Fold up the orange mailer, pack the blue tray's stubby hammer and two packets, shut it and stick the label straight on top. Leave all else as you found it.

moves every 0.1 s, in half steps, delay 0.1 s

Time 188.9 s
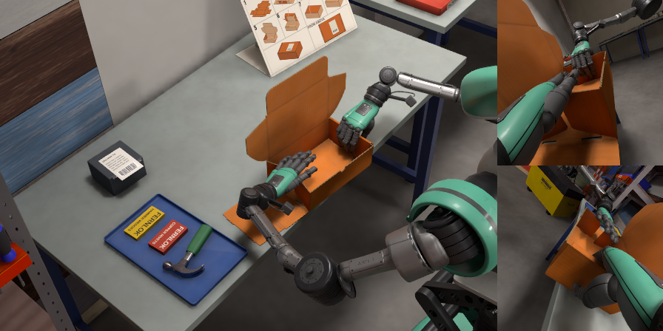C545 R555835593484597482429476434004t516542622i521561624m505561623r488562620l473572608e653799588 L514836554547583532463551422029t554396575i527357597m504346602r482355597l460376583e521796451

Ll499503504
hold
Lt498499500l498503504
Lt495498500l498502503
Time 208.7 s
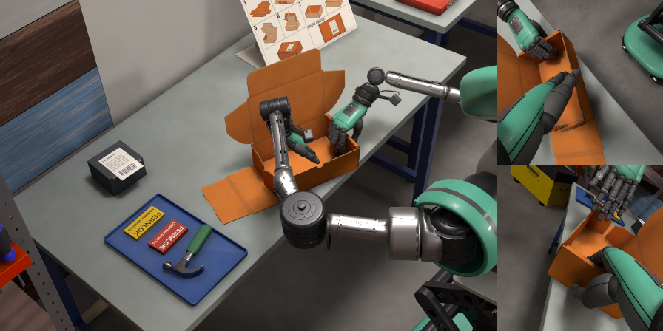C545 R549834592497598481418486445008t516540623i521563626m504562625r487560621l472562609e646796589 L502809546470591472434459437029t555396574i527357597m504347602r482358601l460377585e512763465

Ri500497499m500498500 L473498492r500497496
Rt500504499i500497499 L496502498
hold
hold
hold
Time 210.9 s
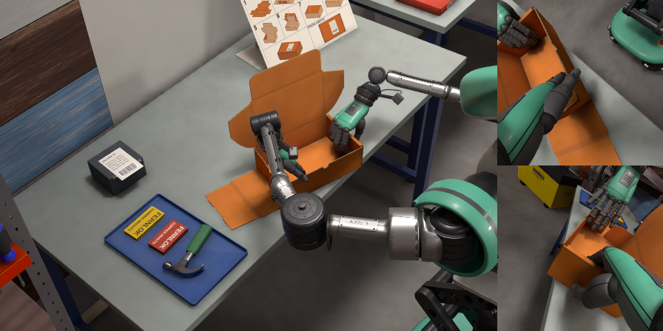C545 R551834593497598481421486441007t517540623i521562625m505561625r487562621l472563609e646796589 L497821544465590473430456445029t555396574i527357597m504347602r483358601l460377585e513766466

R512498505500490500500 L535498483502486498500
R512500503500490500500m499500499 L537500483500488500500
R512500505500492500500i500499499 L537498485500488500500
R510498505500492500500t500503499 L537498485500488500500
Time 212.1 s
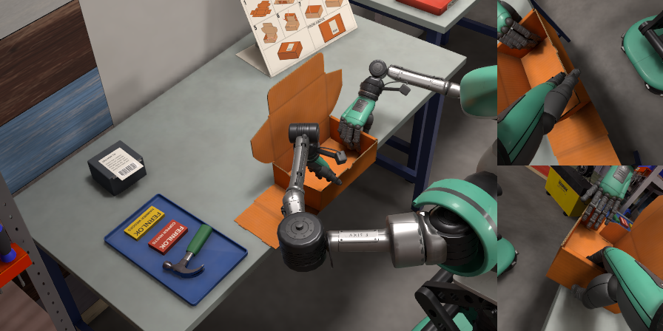C545 R558834596501598480434486427008t516540623i521562625m503562624r487562621l472563609e646794590 L520821534474590464447456427029t555396574i527357597m504347602r483358601l460377585e511766453

Ri500500501m501498500 L504460506500494500500
L483442511502496498500
L478446500508496495500
Ri500500499 L483464483516492493500
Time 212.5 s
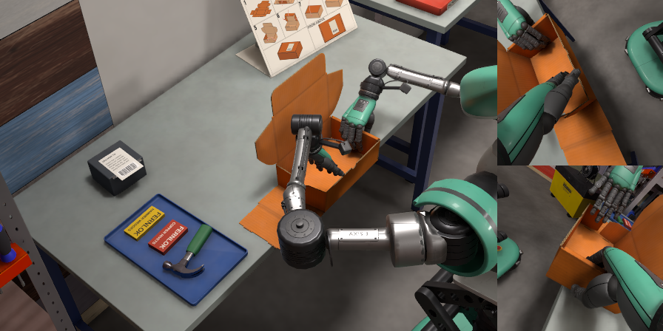C545 R559834596502598480436486425008t517540623i521563626m505562625r487562621l472563609e645793590 L520813535477591464451458424029t555396574i527357597m504347602r483358601l460377585e510764453

Rt500502499 L482486469521488490500
Rm499498499 L479502461525486488500
L477510460527486488500
L477510460527486486500
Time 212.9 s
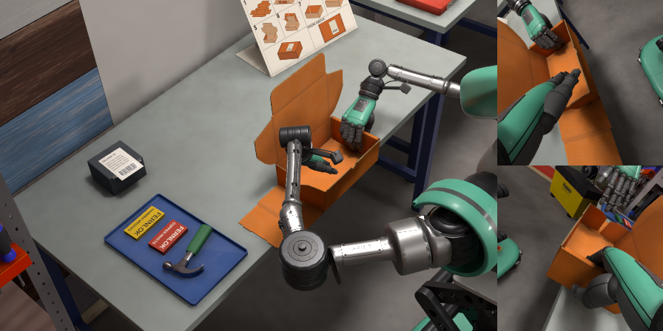C545 R559834596502598480436486425008t517540623i521563625m504561625r487562621l472563609e645793590 L517810529486597478455474414029t555396574i527357597m504347602r483358601l460377585e511764440

Rm500499499 L477512462527486486500
L479512459527484488500
L479512459529484488500
L479512459529486486500
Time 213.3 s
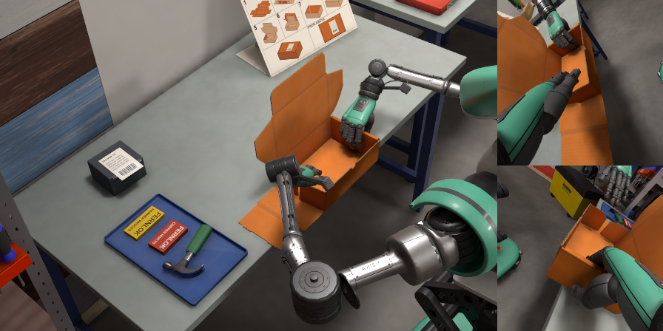C545 R559834596502598480436486425008t516540623i521563625m504561624r487562621l472563609e645793590 L512813522497600498464497407029t555396574i527357597m504347602r483358601l460377585e516765422

L479512459527486486500
L479510465523486490500
L489506481
hold
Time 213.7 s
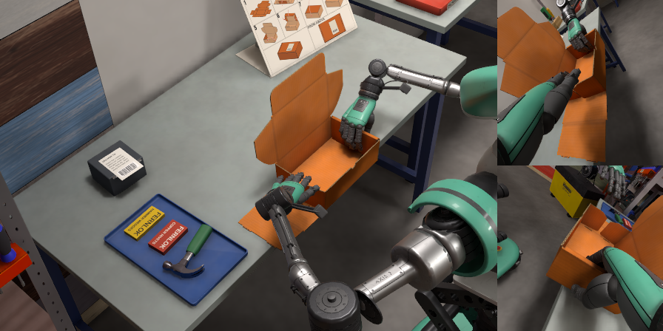C545 R559834596502598480436486425008t516540623i521563625m504562624r487562621l472563609e645793590 L508815515504599516474517405029t555396574i527357597m504347602r483358601l460377585e523762407

hold
Rt499489502i500502501m500503501r500503500l501504500
Rt498481502i500507501m500510501r500509500l500510500
Rt498473501i500512501m501517501r500511500l500512501
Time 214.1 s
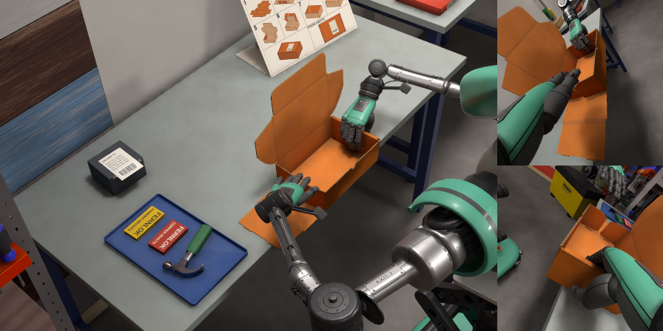C545 R559834596502598480436486425013t516535624i521564625m504563625r487563621l472565609e645793590 L508815515504599516473517405029t555396574i527357597m504347602r483358601l460377585e524762407

Rt499479500i500516500m500517500r500512501l499517500
R502500500t500483500i500518500m500517500r500514501l500518500
Rt501485500i500518500m500516500r500516501l501517498
Rt501484500i500518500m500517500r500518500l501515496
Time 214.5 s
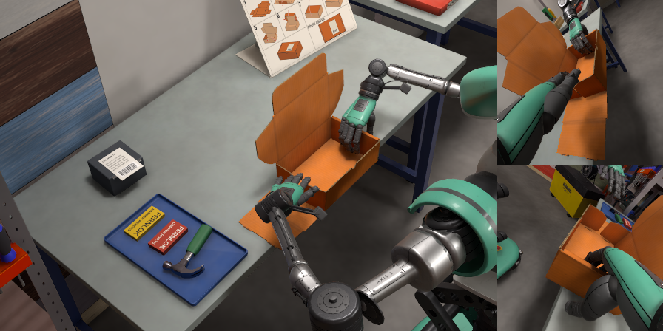C545 R559834596502598480436486425059t515509625i521583626m504584625r487579622l471587610e645793590 L508815515504599516473517405029t555396574i527357597m504347602r483358601l460377585e524762407

Rt500483499i500516499m500517500r500522499l501514494
Rt500486498i500511499m500515500r500515499l500511494
Ri500509498r500510499l500507496
Rr500506500
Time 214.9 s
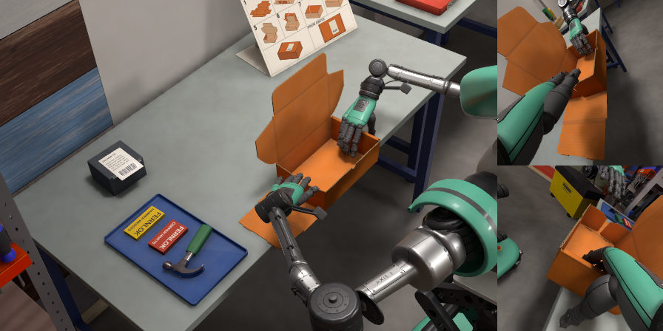C545 R559834596502598480436486425096t515490624i521602625m504604626r487602622l473601604e645794590 L508815515504599516473517405029t555396574i527357597m504347602r483358601l460377585e524762407

Rr500504500
hold
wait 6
Le502508500
hold
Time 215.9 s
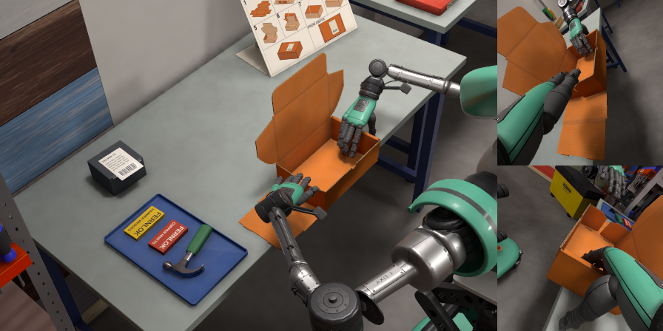C545 R559834596502598480436486425096t515488623i521606624m504607626r487607622l473602604e645794590 L508815515504599516473517405029t555396574i527357597m504347602r483358601l460377585e524762407

L502502500500500498500e502510500
L500498500e502514502
Le504520498
hold
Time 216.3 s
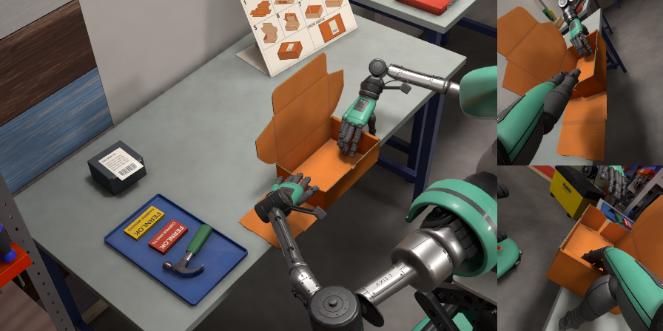C545 R559834596502598480436486425096t515488623i521606624m504607626r487607622l473602604e645794590 L508815515505599516473517405029t555396574i527357597m504347602r483358601l460377585e524764407

Le504520498
Le504526500
Le506532500
Le506536502
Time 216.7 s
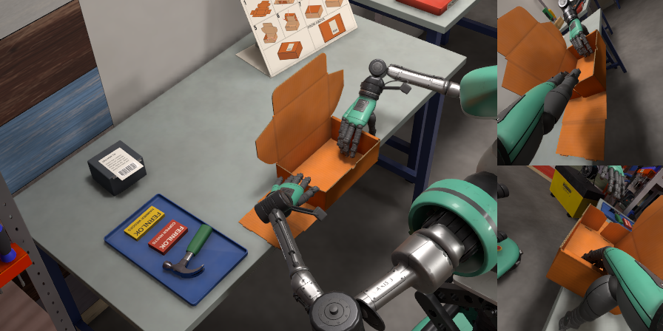C545 R559834596502598480436486425096t515488623i521606624m504607626r487607622l473602604e645794590 L508816515505599516473517405029t555396574i527357597m504347602r483358601l460377585e525769406

Le508544503
Le511556507
Le515566511
L500500500e515556511
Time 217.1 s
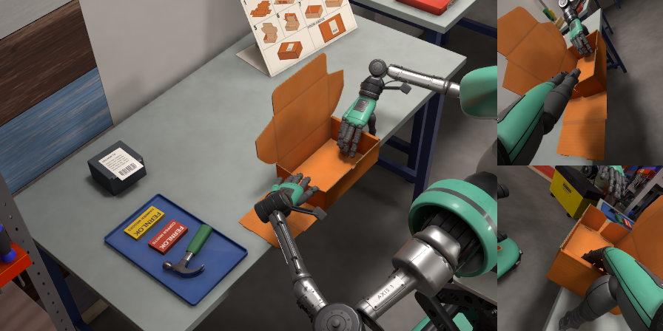C545 R559834596502598480436486425096t515488623i521606624m504607626r487607622l473602603e645794590 L508815515505598517473517405029t555396574i527357597m504347602r483358601l460377585e526778407

Le509528507
hold
hold
L500500500
hold
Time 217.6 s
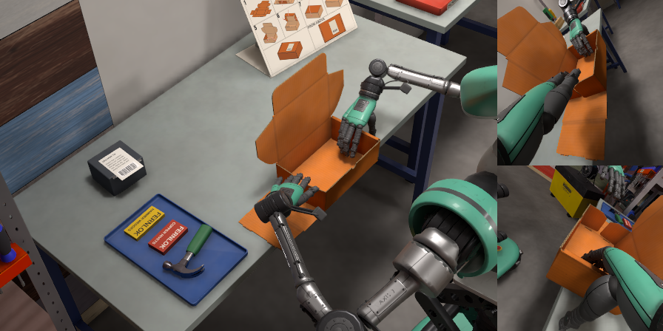C545 R559834596502598480436486425096t515488623i521606624m504607626r487607622l473602603e645793590 L508815515505599517473517405029t555396574i527357597m504347602r483358601l460377585e528785409

R498476500502500504500 L493502492502498500500
R496436500509502507500 L484508479
R492406499515502511500e518472521 L478514470504498500500
R488400495515502511500e513468519 L475516466504498500500
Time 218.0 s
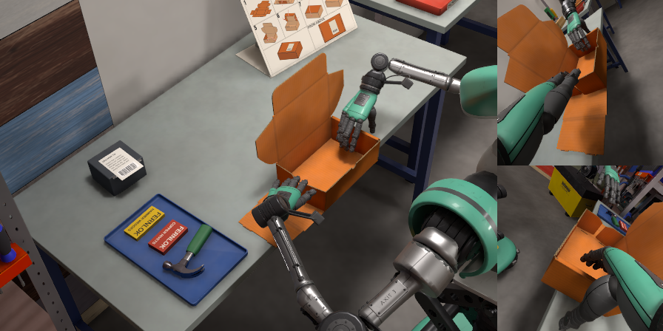C545 R559826596499599484435487425096t515488623i521606624m504607626r487607622l473603603e647792591 L506817513505598518474518405029t555396574i527357597m504347602r483358601l460377585e529784407

R478420480509502509500 L479518465504496498500
R461446457503502508500 L486518469504496498500
R447468436496502506500 L492520469502494500500
R440478424494502506500 L496520466502494500500
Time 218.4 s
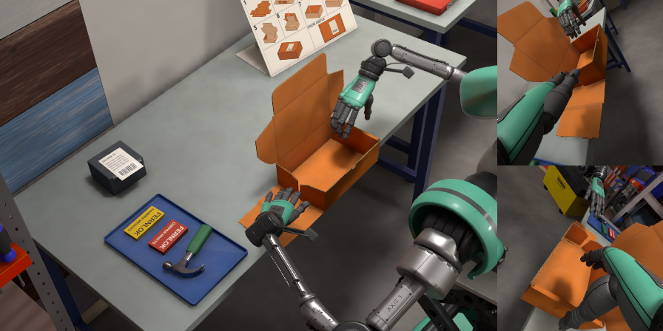C545 R552811590492599490435487425096t515488623i521606624m504607626r487607622l473603603e646788593 L502820506505598521477522405029t555396574i527357597m504347602r483358601l460377585e534786403

R438484422492502507500 L500522466502494500500
R438488420492502507500 L504524466502494500500
R438496422493502509500 L510530465502494500500
R438508424491500509500e460512477 L519538463502494500500
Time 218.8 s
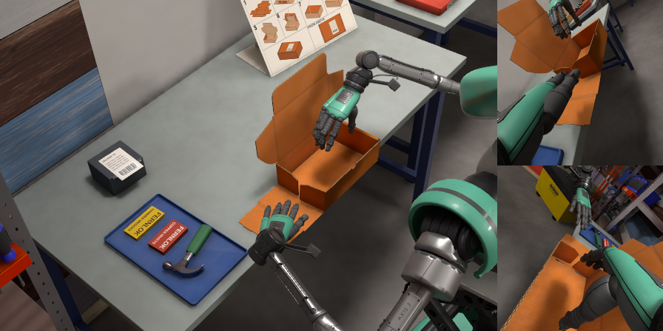C545 R538808573488598485435481427096t515488623i521606624m504607626r487607622l473603603e637789589 L502825499505597524481524405029t555396574i527357597m504347602r483358601l460377585e541790399

R439520426491500509500e462514473 L529544460504492500500
R441530428491500511500 L537550461504490500500
R451544437489500511500 L546556467506488500500
R465562454489500511500 L556562474508486499500
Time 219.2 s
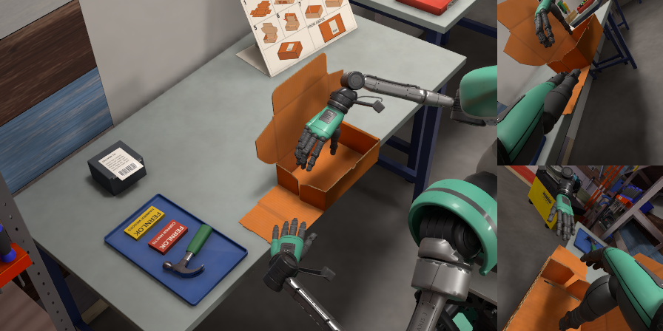C545 R525813558481596478437471428096t515488623i521606624m504607626r487607622l473603603e628793583 L508835491503596527488527405029t555396574i527357597m504347602r483358601l460377585e555797394

R478570476491500509500 L557564484510484499500
R491568491493500509500 L552564494512486499500
R500558500494502506500 L536562503514492499500
R504544506 L517560507514496499500
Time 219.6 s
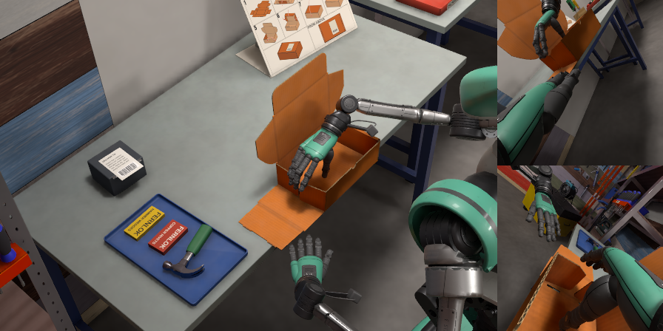C545 R521827553476593472439463430096t515488623i521606624m504607626r487607622l473603603e627800577 L519849489501594535498535406029t555396574i527357597m504347602r483358601l460377585e574803392

R507534508 L505556510514498499500
R509532509 L501556510512500499500
R507526508i500499500 L501542510510500499500
L500520506
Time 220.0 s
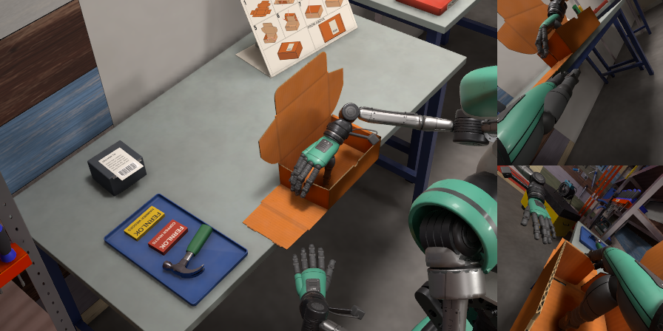C545 R522833554474593472438462431096t515489623i521607624m504607626r487607622l473603603e629803575 L520861491501590544499544410029t555396574i527357597m504347602r483358601l460377585e580810396

hold
Rt500497499
Rl499502499
Rt500496499
Ri499499500l499502499
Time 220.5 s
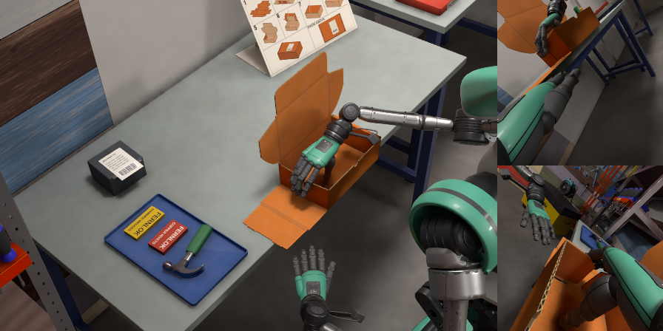C545 R523833554475593473438463431096t515490623i521606624m504607626r487607622l473603603e629803576 L521862491501589545499545411029t555396574i527357597m504347602r483358601l460377585e581811398

Rt500495498 L498498500
Rt500495498i499498501
Ri500500501l500499500
Rt502497499i501501501 L498500502
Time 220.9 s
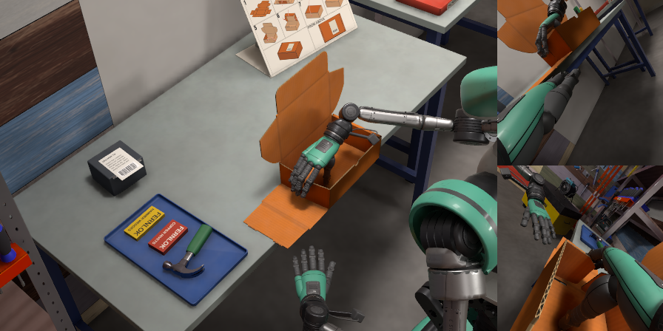C545 R523834554475593473438464430096t515487623i520605624m504607626r487607622l472605602e629803576 L520862491501589545499545411029t555396574i527357597m504347602r483358601l460377585e581811398

R502512502
Rt503499500
Ri500501500
hold
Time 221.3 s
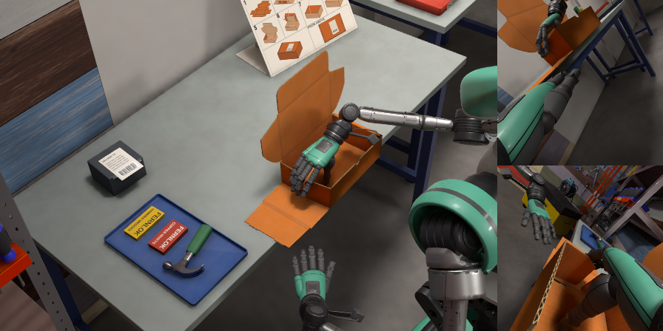C545 R523834555475593473438464430096t516486622i521605624m504607626r487607622l472604602e629803576 L520862491501589545499545411029t555396574i527357597m504347602r483358601l460377585e581811398

Rt502500500i500496502m500496500r500496500l501495503
Rm500483501r500489502l499490505
Ri501488503m500482501r499482503l497485506
Ri501492502m500482500r499482502l498485505
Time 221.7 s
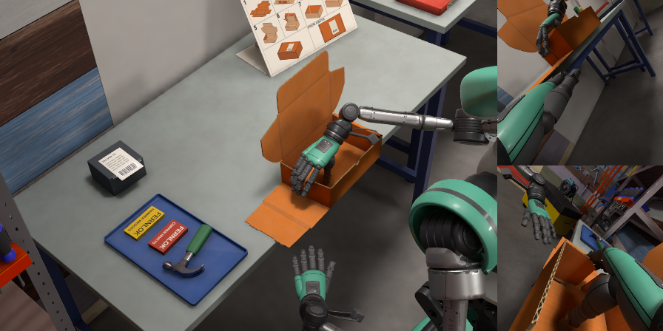C545 R523834555475593473438464430096t516486622i521603625m504601626r487602622l472600604e629803576 L520862491501589545499545411029t555396574i527357597m504347602r483358601l460377585e581811398

Ri501496501m500485500r500482501l500485504
Rt502499500i500502500m500486500r501482499l501485502
Rt501498499i500503499m500487499r501484498l501485501
Rt501498499m500488499r501489497l502486500
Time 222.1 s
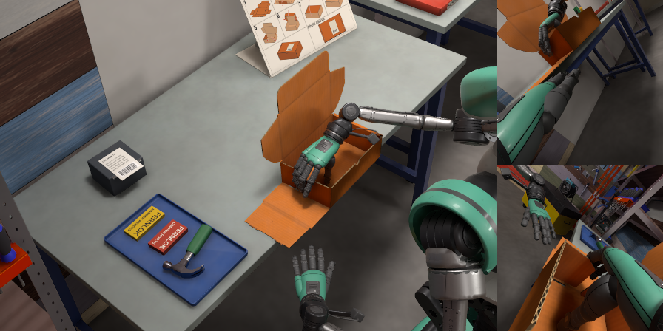C545 R523833555475593473438464430089t516485622i522598627m504579627r487579624l471581610e629803576 L520862491501589545499545411029t555396574i527357597m504347602r483358601l460377585e581811398

Rt501497499i500498501l503489499
hold
Rl500507499
hold
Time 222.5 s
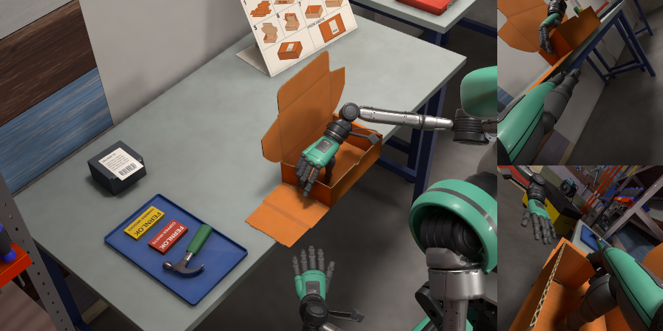C545 R523833555476593473438464430084t516483621i522597627m504568626r488568621l473566609e629803576 L520862491501589545499545411029t555396574i527357597m504347602r483358601l460377585e581811398

hold
hold
hold
R504510504490500507500 L491500517502500500500e484502503
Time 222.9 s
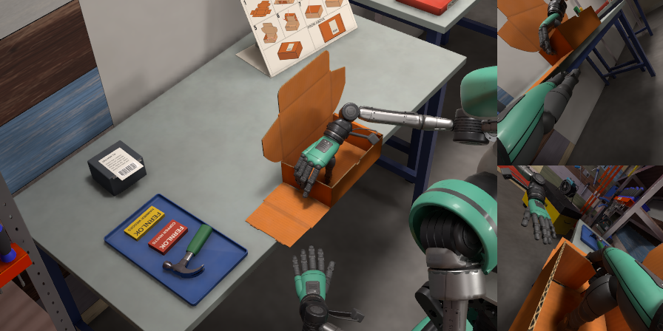C545 R523834555476593474438464430085t516483621i522597627m504568626r488568621l473575609e629803576 L520862491501589545499545411029t555396574i527357597m504347602r483358601l460377585e581811398

R507506508483500513500 L484500533
R507506510479500516500 L481502541502498500500
R509506509481500515500 L481502541504498500500
R509508507481500515500 L479502540504498502500
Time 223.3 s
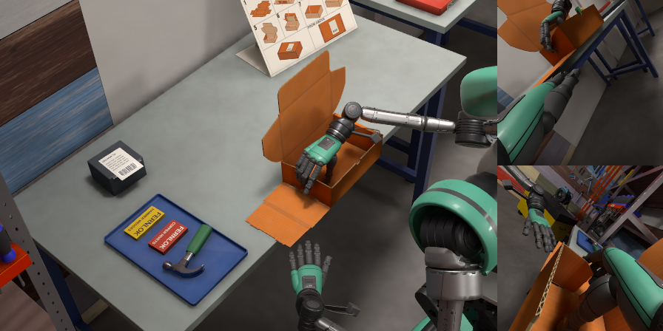C545 R523832555470589467440455433085t517483621i522597627m504568626r488568621l472575609e631805575 L518862497501589546500546411029t555396574i527357597m504347602r483358601l460377585e577813400

R506508506481500515500 L481502537
R504512504487500511500 L488500525502498500500
hold
hold
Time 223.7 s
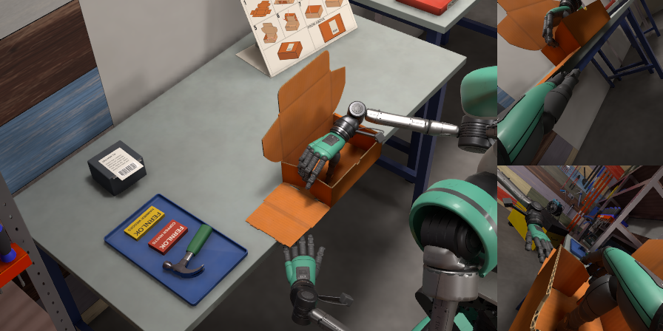C545 R524830556463583459445445438084t517483622i522597627m504568626r488568621l472575609e633808574 L514862504500588548501548412029t555396574i527357597m504347602r483358601l460377585e572816405

R500516498494498502500
hold
hold
hold
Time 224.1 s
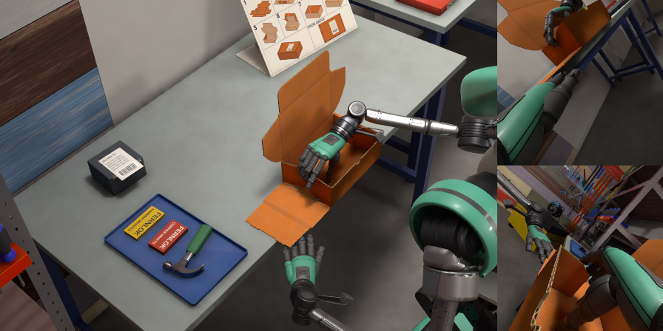C545 R524830556463583458445444438084t517483621i522597627m504568626r488568621l472575609e633808573 L514862504500587549501549413029t555396574i527357597m504347602r483358601l460377585e573816405

hold
L498502500
L498504500
hold
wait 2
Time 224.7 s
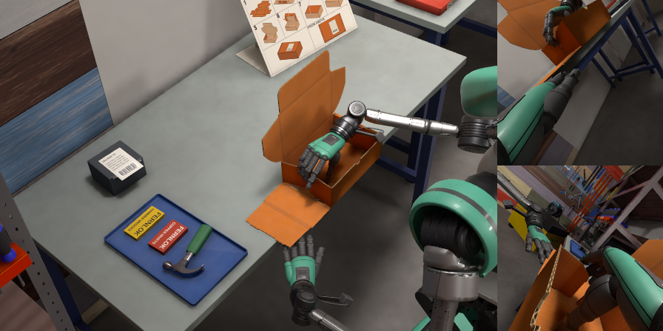C545 R524830556463583458445444438084t517483621i522597627m504568626r488568621l472575609e633808573 L514862504500587549501549413029t555396574i527357597m504347602r483358601l460377585e573816405

L496468500500504500500
L490438501500510500500
L482430503498522500500
L478436508496530498500
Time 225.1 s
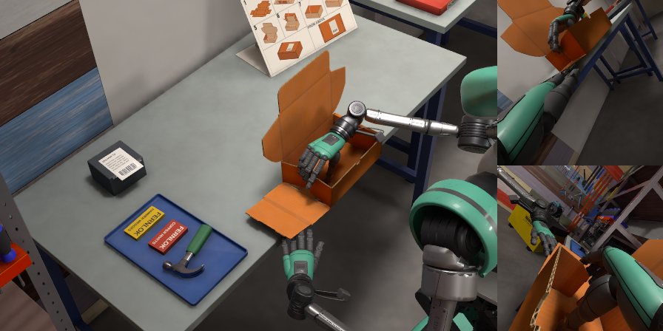C545 R524830556463583458445444438084t517483621i522597627m504568626r488568621l472575609e633808573 L513854504502588548496548413029t555396574i527357597m505347602r483358601l460377585e570814403

L475440514498534498500
L477444520500534498500
L480446526500536500500
L482446529500536500500
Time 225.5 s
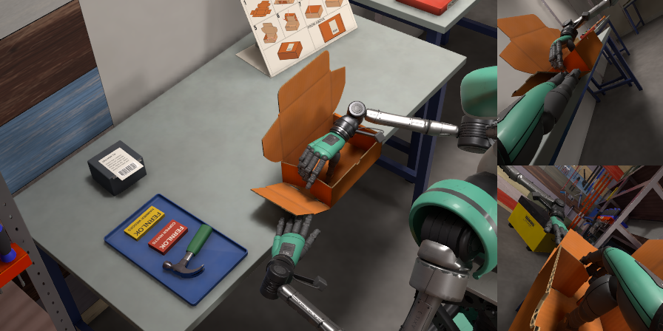C545 R524830556463583458445444438085t517483621i522597627m504568626r488568621l472575609e633808573 L509842506514588545475547415028t555396574i527357597m504349604r483358601l460377585e555811406

L486446533502534498500m500497497
L491444539502534498500
L497444546500532500500m500497496
L504448550500528500500m500497496
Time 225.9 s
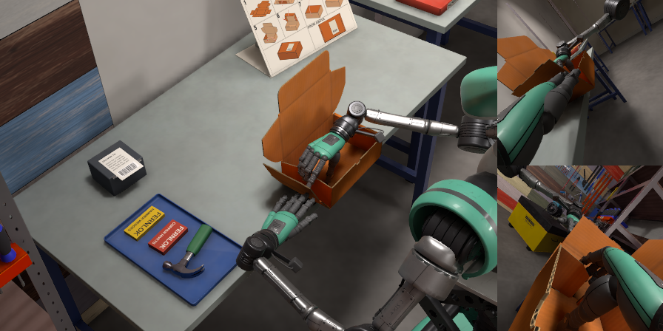C545 R524830556463583459445444438085t517483621i522597627m504568626r488568621l472575609e633808573 L508830513524588540454547425029t555396574i527357597m504348603r483358601l460377585e540808416

L504468534500516498500m500497496
L501488514m500497498
L500500502500500500500
Rt500498499 Lm500497497
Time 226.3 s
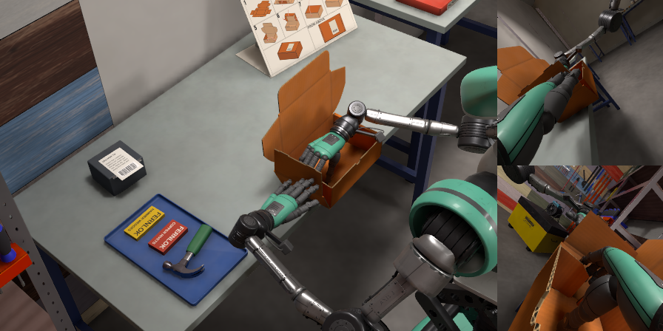C545 R524830556463583458445444438084t517484622i522597627m504568626r488568621l472575609e633808573 L509825519529588537447547430029t555396574i527357597m504347602r483358601l460377585e533806425

Lm500499499r500496496
R500518498 Lt510507504i499504505
L498500502t523532519i497515515m500512510r501502502l501501501
Lt515562538i495526521m500525517r502517514l504506507
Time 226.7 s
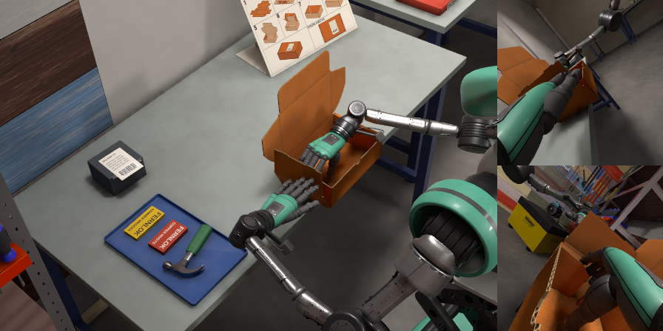C545 R524830557463583458445444438084t517483621i522597627m504568626r488568621l472575609e633808573 L509824518528588537446547430032t560399576i527359600m504346602r483355598l460377585e534806425

L498502502t483585546i495532522m500538521r504525519l508512512
Lt442587532m500534513r504526516l509515514
Lt444561514m500522506r503521510l507510509
Lt467531500m500512502r501514505
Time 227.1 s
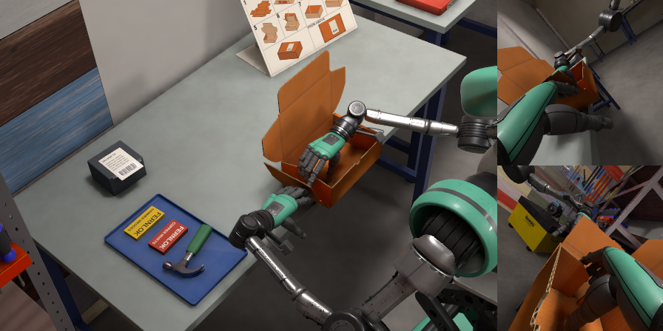C545 R524830556463583458445444438085t517483621i522597627m504568626r488568621l472575609e633808573 L509825519528588537446547430087t540492626i521392623m504387624r487382618l469390598e534806425

Lt491513497m500506501l502504503
Lt495505498
hold
hold
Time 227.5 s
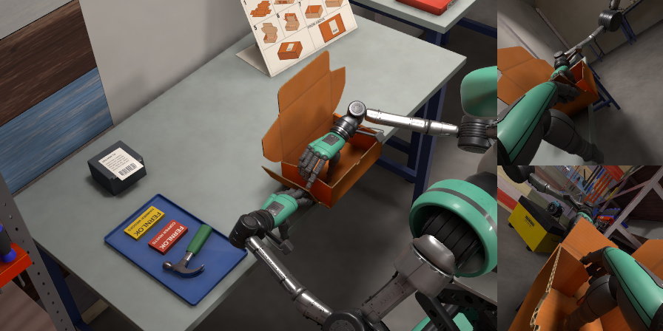C545 R524830556463583458445444438085t517483621i522597627m504568626r488568621l472575609e633808573 L509824519528588537446547430096t518512623i521394624m504396626r487393621l471396602e534806425

R500480498e507498508 L488492503504500498500t498496501i500504501m500502500r500501500l500501500
R502448504496500502500e507488518 L480484503508500493500t499488502i500512502m500506500r500507500l501505503
R516442527504500498500 L478484506511500491500t499483502i500517502m500511500r500512500l501508504
R538468551513498487500 L482490507511498491500t500486501i500514501m500511500r500512500
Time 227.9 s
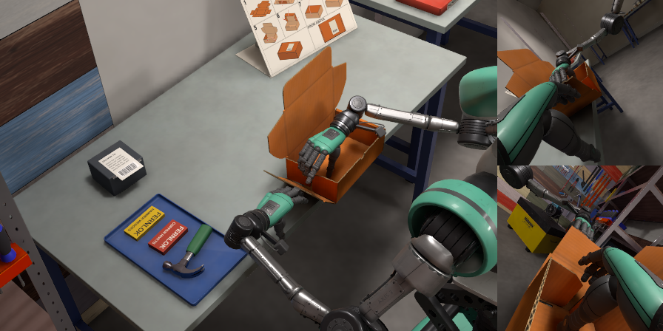C545 R524824557463583458445444438086t517482621i522597627m504568626r488568621l472575609e633806576 L506822519531586540448551431090t515505624i521401625m504400626r487397622l472398604e533807426

R551492570521496482500 L487496513511500491500t500490500i500511500m500511500r500512500l500507503
R554506578524496478500 L487498515511500491500t500492500i500508500m500511500r500512500l500507503
R543520573526498476500 L487500515511500491500t500496500i500502500m500502500l500509503
R529530562528500476500 L487500513510500493500t501481498i500508499m500505499r500506500l500509502
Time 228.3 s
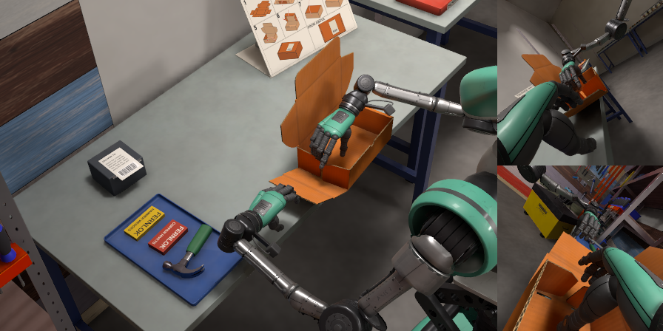C545 R535823573476593471440463429086t517482621i522597627m504568626r488568621l472575609e637800583 L503821522536580548452560436062t515491625i521416626m504414626r487413622l472408608e532808431

R520536551530500476500 L487498511510500493500t500498500i500502500m500503500
R513542545530500474500 L489498511510500493500t500490499i500507499m500506499
R511544539528502476500i500497501 L489498511510500493500t499507500i500498500m500502500
R508546533525502480500i500495501 L491500511508500493500t500505500
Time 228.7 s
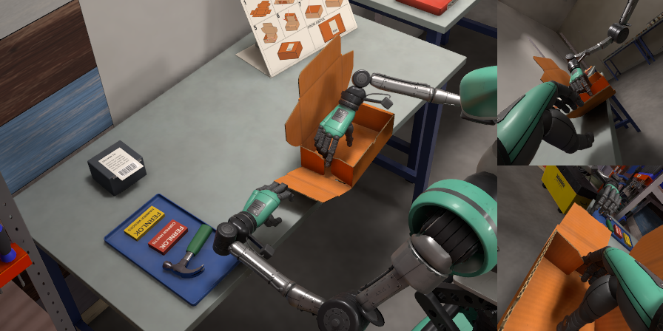C545 R540831584494599492435489424086t517482621i522598627m504568626r488568621l472575609e636794586 L500820525541574553455567441048t515482624i521421625m504418625r488417622l472415610e532809436

R506550522515500487500
R503550508
R500534500502500500500
L498502500
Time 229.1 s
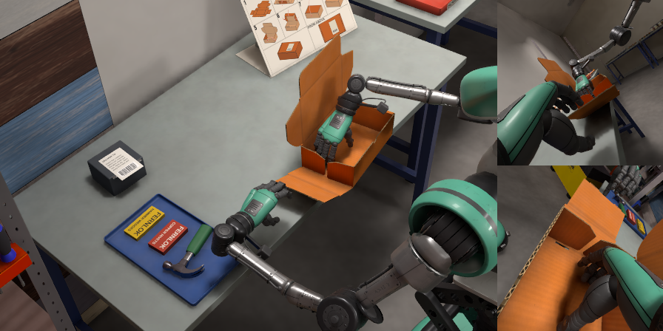C545 R541838588500600500435499424084t517482621i522594627m504567625r488568621l472575609e633793586 L500820526542572555456569443055t515488624i521418625m504418625r487417622l472415610e532809438

hold
Rm500500501
hold
Rm500501502
Rm500501503
